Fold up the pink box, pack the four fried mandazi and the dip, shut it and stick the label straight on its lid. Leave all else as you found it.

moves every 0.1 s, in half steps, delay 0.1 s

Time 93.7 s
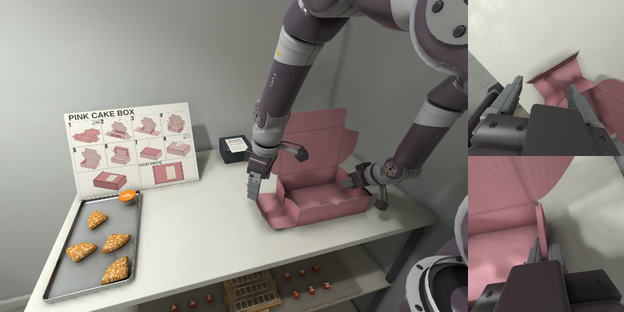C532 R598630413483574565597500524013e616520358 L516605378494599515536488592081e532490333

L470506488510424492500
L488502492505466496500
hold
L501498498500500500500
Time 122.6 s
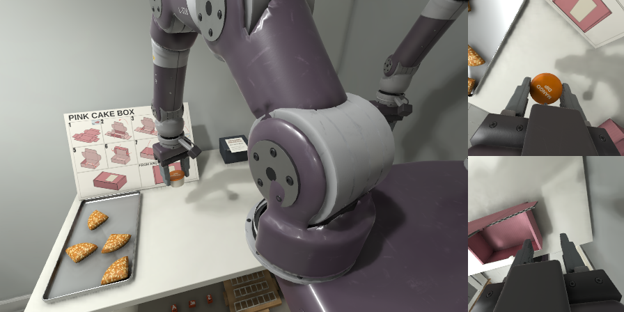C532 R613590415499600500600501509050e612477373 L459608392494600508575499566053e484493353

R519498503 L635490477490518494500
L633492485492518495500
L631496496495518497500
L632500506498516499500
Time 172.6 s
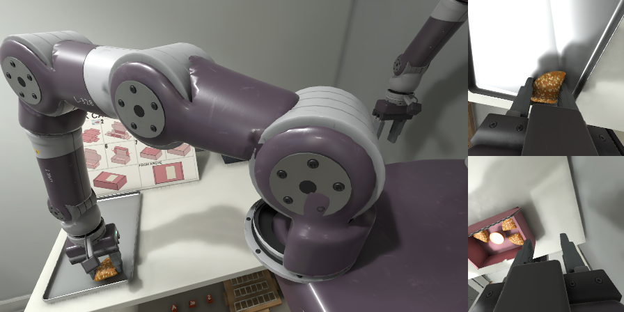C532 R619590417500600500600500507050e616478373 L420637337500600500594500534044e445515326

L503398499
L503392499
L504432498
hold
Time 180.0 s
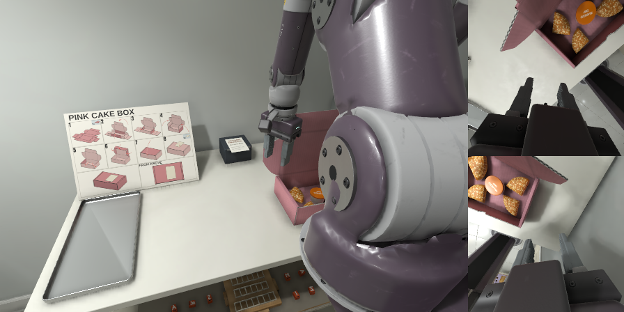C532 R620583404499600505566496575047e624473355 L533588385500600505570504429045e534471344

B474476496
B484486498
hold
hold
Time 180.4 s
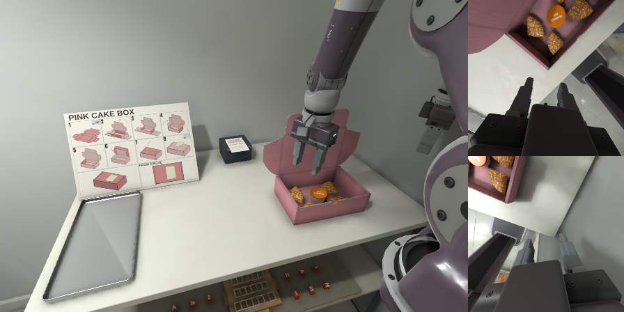C532 R635583394499600505566497575047e638474346 L548588377499600505569504428045e548472336

R493500503500500500500
hold
hold
hold
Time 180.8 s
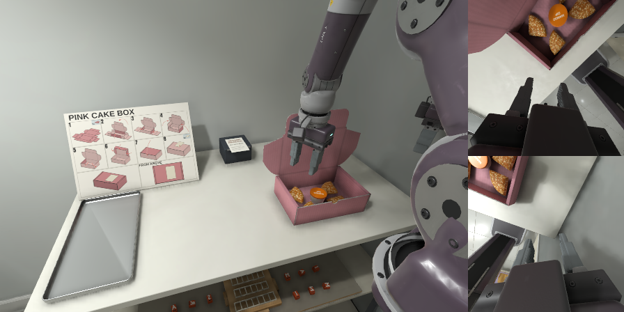C532 R633584396500600505566497575047e638474346 L546589378500600505569503428045e548472336

hold
hold
hold
R469492523503472499500 L461482535502520501500
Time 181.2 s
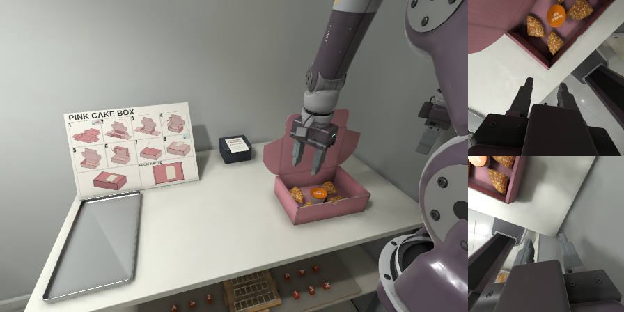C532 R634583395499600505566497575047e638474346 L547588377500600505569504428045e548472336

R443484544504444498500 L428466568502540504500
R431482553505436496500 L413462580502548504500
R430480555505438496500 L417466578504546500500
R432480551504440498500 L442480569508536491500
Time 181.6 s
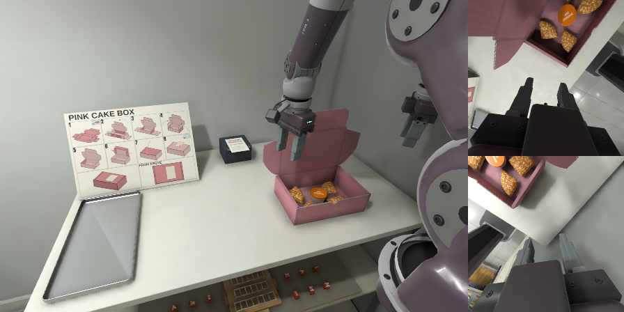C532 R624581403499600507538494592047e633476350 L534583390500600506550506413045e541475338

R434482551506440499500 L464494560513526480500
R446482555508450505500 L474502555518520476500
R456482562510460511500 L478500553518518479500
R463484566510466514500 L488500533511512486500
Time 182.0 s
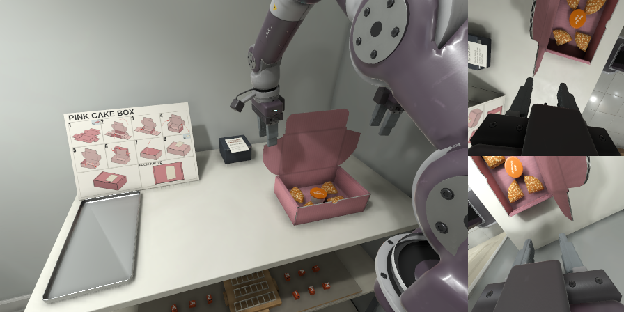C532 R610577416496599510496490599047e627480355 L524581404514598513530508405045e531482342

R468486565509472515500 L497500512
R484490540505486510500
R498494511504496505500
hold
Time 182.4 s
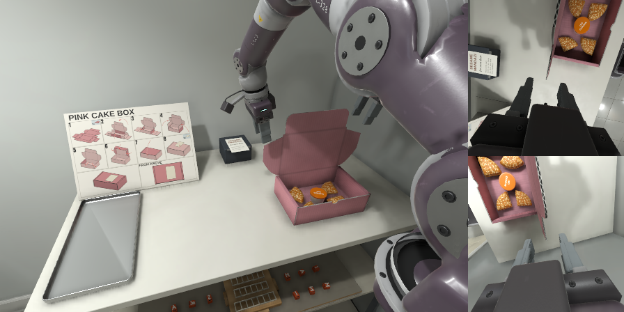C532 R603575428485598513477484596047e627485361 L522581409521596517526511404045e528486343

hold
R501500498
hold
L501500498
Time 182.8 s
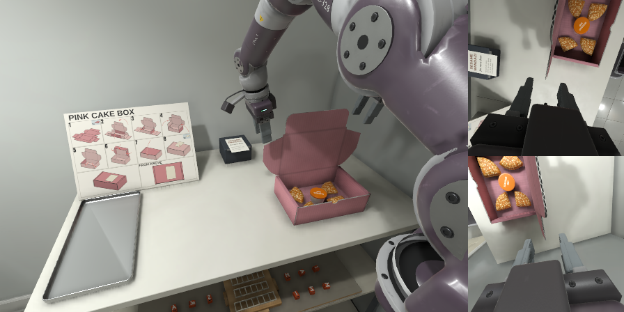C532 R603574428484598514477482596047e627485361 L522581408521596517526511404045e528486343

hold
hold
hold
R463494488500500500487 L509534501498500499487
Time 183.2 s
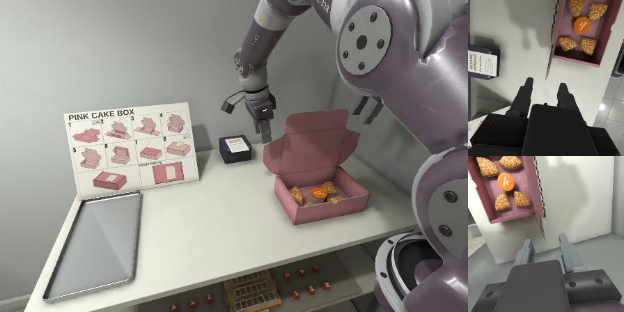C532 R603574429484598514477482596047e627485361 L522581409521596517526511404045e528486343

R427492480500500500479 L517568504496502500479
R422494481 L515570502494502498500
R434496484500500500474 L513556501492502497476
R464498489 L510530499
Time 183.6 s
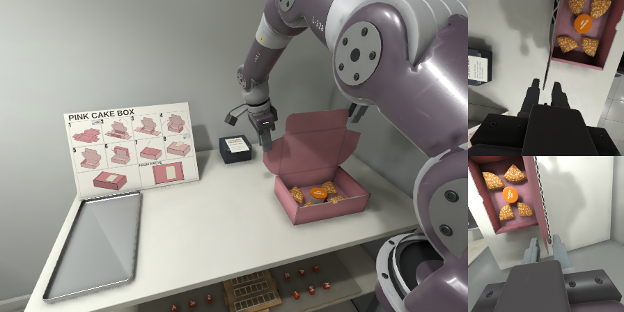C532 R591573426485598514477483596026e621485359 L525592409522597514525508403024e528494348

hold
hold
R495506497503500502500
R496508491524500503500
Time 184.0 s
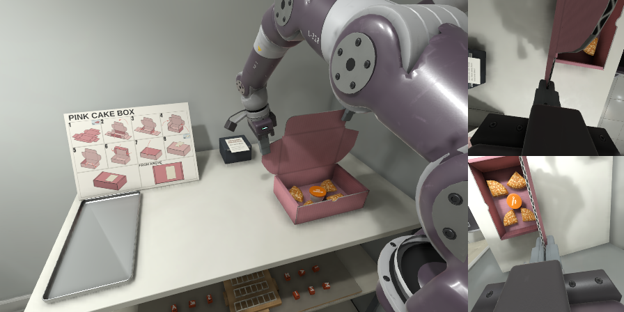C532 R587573424485598514477482596006e619486359 L525595409523597511524506403002e528498349

R498510480544502505500
R498512473553500510500
R496512476555496514500
R495516485554496516500
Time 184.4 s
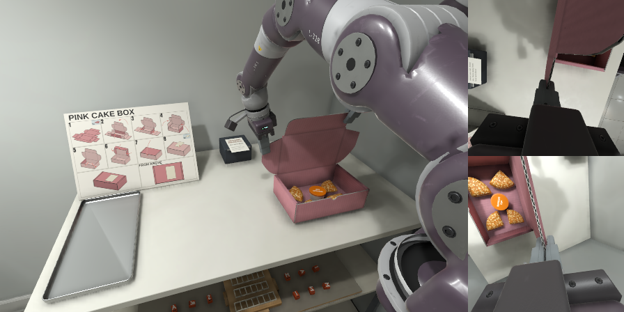C532 R588573422480589541480455587006e621478349 L525595409522597512525506403002e528497349

R495518490553496517500e498518489
R498520492555496514500e490534505
R497520493556498512500
R494518494556502509500
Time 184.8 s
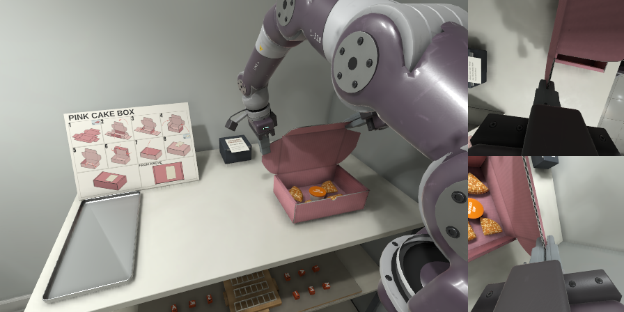C532 R588575418468561572486421560006e622481344 L525595409521597512525506403002e528498349

R493518496557504510500
R494518498557502510500
R494518498557502510500
R493516500556500512500
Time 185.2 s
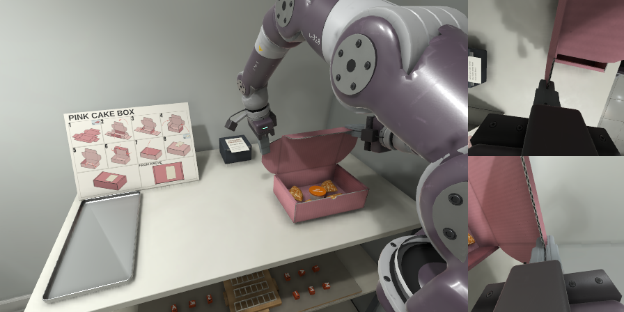C532 R589578417465523591495403522006e617499349 L525595409522597512525506403002e528498349

R492514497550500511500
R492504497509500501500
R491492499466500490510
R492484502445498486506
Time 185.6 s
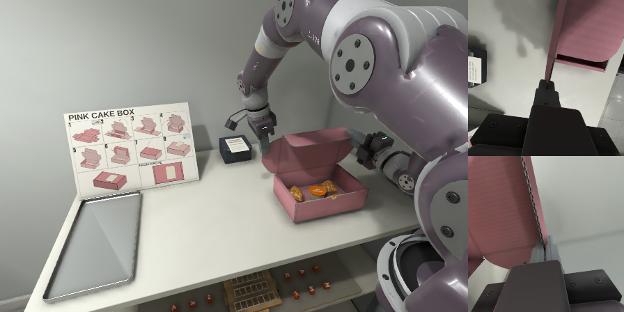C532 R589581417466495594502400495006e615517352 L524595410522597511525505403002e528498349

R493484503442498487523
R502488504440498486500
R506488506440498486520
R517486511441502484500
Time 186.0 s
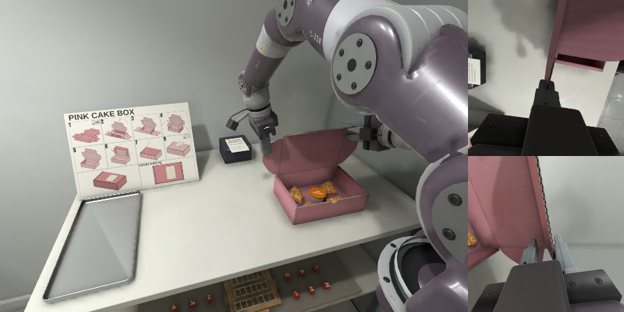C532 R587578418465537586491407537031e618492347 L525595409522597511524505403002e528498349

R531486515442504482504
R557488522446508480500
R575492527450512478500 L504510500501500498522
R560500522458506485500
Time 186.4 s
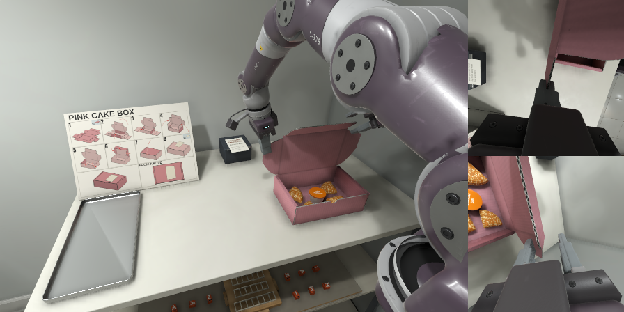C532 R594575421475573563483432572044e624478346 L525595409522597511524505403002e528498349

R534508514467498496500e516506531 Le501506503
R520510510470496502500
R517510506472498503500
R520510510466498505500
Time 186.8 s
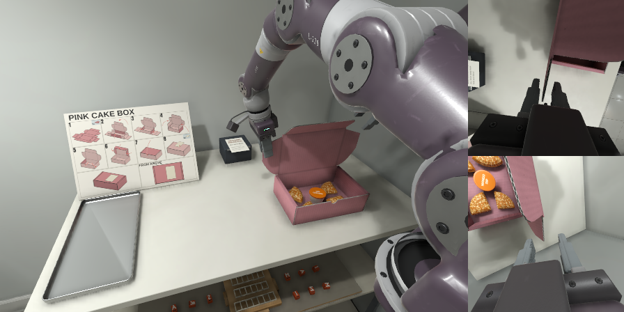C532 R603576426480589541480456587044e628478352 L526597410523597511524505403024e528498350

R529514518451498509500
R532516520449498510500
R520510510471498505500
R506504499492500502500
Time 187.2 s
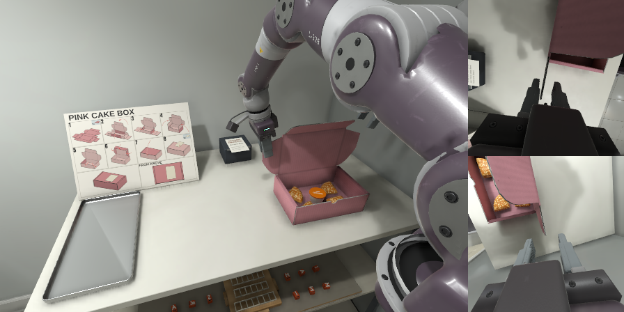C532 R609579430475596510480485597044e632488365 L526596409523597511524506403024e528498349

hold
hold
hold
R500500500
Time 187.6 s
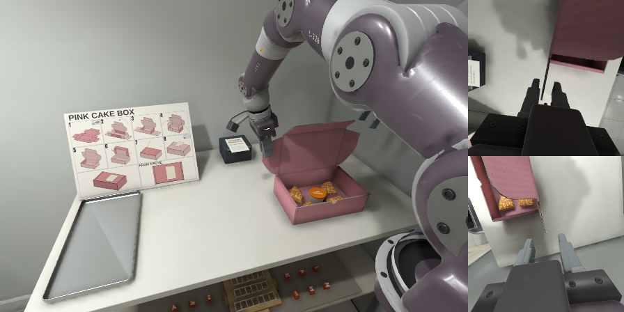C532 R609579430474596506480488597044e633490366 L526596409523597511524506403024e528498349

R502502501
hold
hold
hold
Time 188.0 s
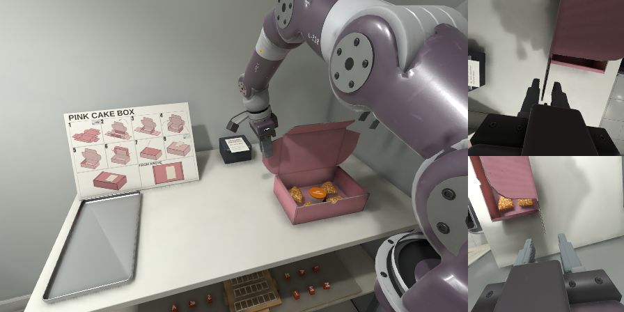C532 R609580430474596506480489597044e633490366 L526596410523597511524505403024e528498349

R489532495498500499488 L497498498501500503500
R480566494497500498480 L496498500
R481570497495498497500
R486554496492498497476 L498500499500498500476
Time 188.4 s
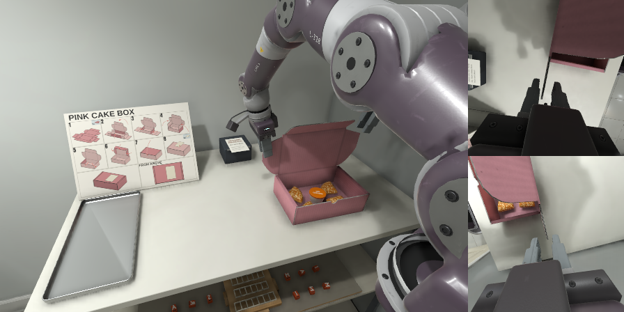C532 R607587430475597505480490597024e631495369 L525596410522597511524506403024e528498349

R493530496 L499498497
hold
R499512494500500500500
R497512498
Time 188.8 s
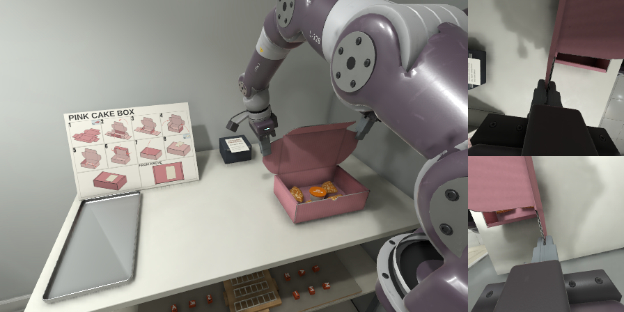C532 R606593429476597500478494597002e630501371 L525596409521597512525506403006e528498350

hold
hold
L500498500
hold
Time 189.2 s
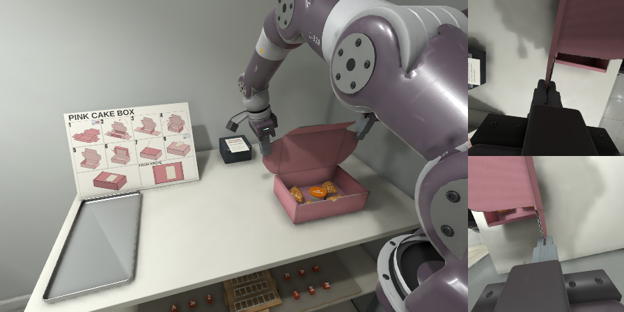C532 R606593429476597500478495597002e630501371 L525596410522597511525506403006e528498350

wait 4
R498512496503502499500 Le505510492
R498512485503522502500 L504500486503480499500
R499512471507548504500 L510500473506452499500
R500514460504562505500 L515500465505438496500
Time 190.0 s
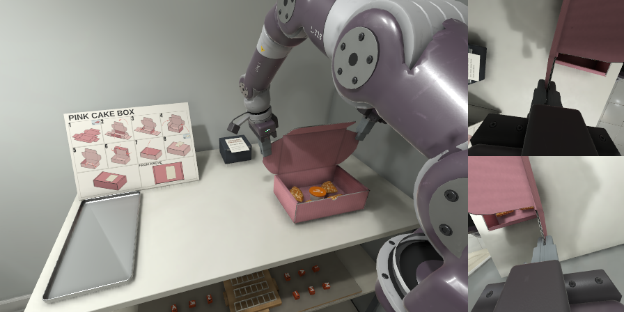C532 R606593428475597504490493599002e630499370 L526596408520597515536507407006e529496349

R496514457500564504500 L520500465500438496500
R491514461499562502500 L524502470501438498500
R488514464504562498500 L526506474504438500500
R485516464507560500500 L528508478509438501500
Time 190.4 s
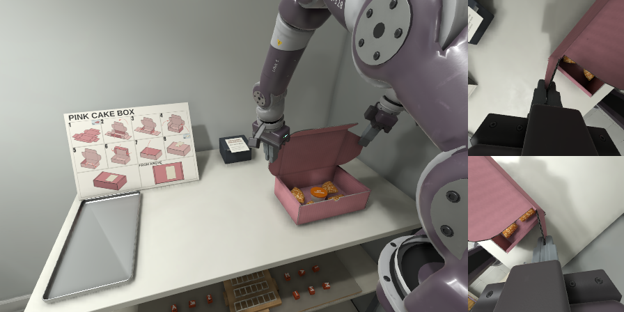C532 R605594420478596519538491592002e629490363 L529597401511596526575509434006e532487345

R487516465510560504500 L530506479512438500500
R487516468510552506500 L527504479513446499500
R488514474507544507500 L524502485512456496500
R491512477507538507500 L521502485512462493500
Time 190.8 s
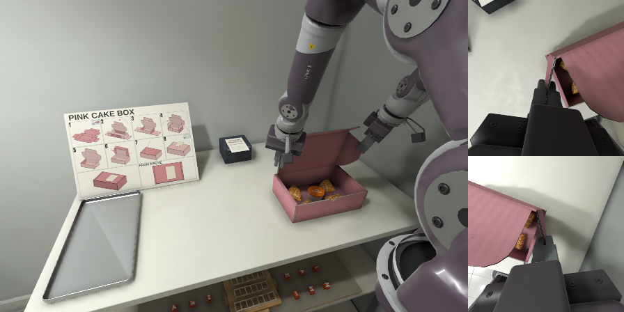C532 R602596414484593534573488567002e624486357 L534599397498593536595512473006e540484342

R491512477507536512500 L520504487514464490500
R491512477506536516500 L523504486516464486500e516512475
R490512475506536520500e499516483 L526504486516464482500e513502494
R490512479508532521500 L530506491521464478500
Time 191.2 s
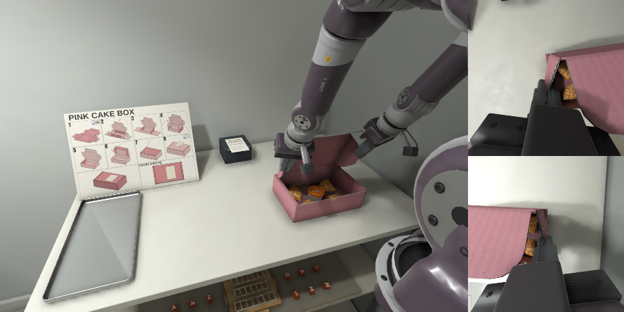C532 R599598410485589543590494544002e622488351 L537600394493590543600509497006e544488334

R489514484507526523500 L535508494524466473500
R490514482505522522500 L530508493521474475500
R491512480505522522500 L520506491519480481500
R490516479509520523500 L516510489524482485500
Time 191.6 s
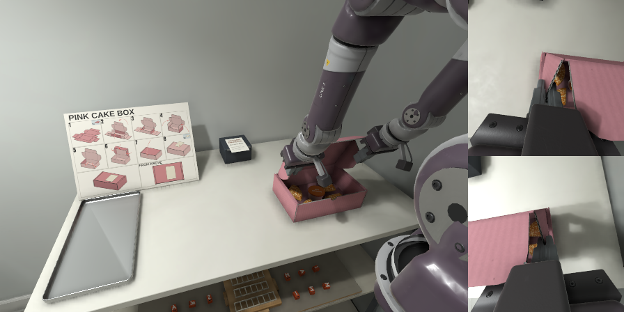C532 R598600407481583552596505527003e621490349 L543602393494584554598494519008e547489334

R493524477521516518500 L514520485530484493500
R499530476532512513500 L509526482537488502500
R505534477535508505500 L504530479536490511500
R507534481536506499500 L502530482534492517500
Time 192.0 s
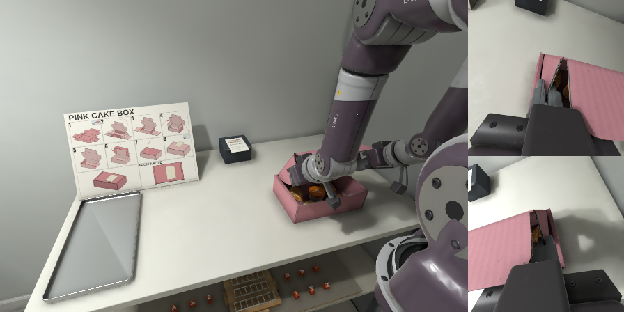C532 R596605403479568570598511519003e618497347 L545607390488569572596489527008e551497334

R510536485537504495500 L501532484531496522500
R510536488536500492500 L497532486530500524500
R511534490535494489500 L494532487529506525500
R513528491531492489520 L491528487523508524500
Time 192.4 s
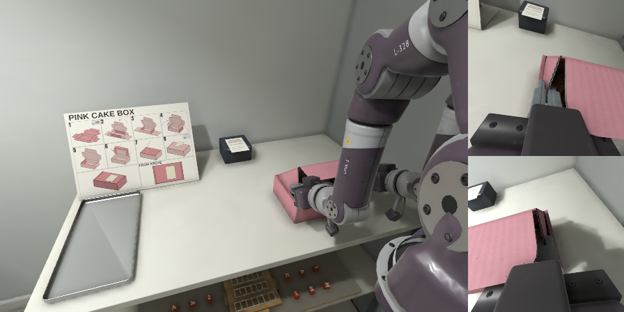C532 R598613400480546587598503521002e612515346 L545614387480546587597496525006e557516336

R509514494517496492500 L492516490509502515500
hold
hold
R504494486e513494473
